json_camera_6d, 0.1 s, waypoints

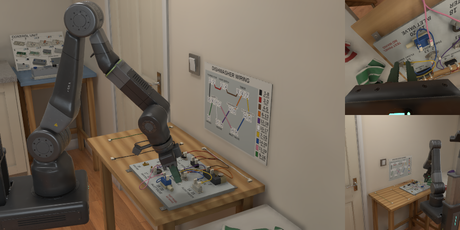R 16 206 1325, 35 84 42, -8 -42 90, 17. Base. Camera 723, -1 -94 -34
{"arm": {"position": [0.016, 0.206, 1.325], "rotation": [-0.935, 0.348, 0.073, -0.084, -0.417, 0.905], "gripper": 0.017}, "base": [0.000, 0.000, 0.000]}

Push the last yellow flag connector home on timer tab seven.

{"arm": {"position": [0.031, 0.117, 1.349], "rotation": [-0.983, 0.099, 0.157, 0.103, -0.414, 0.904], "gripper": 0.000}, "base": [0.000, -0.001, 0.000]}
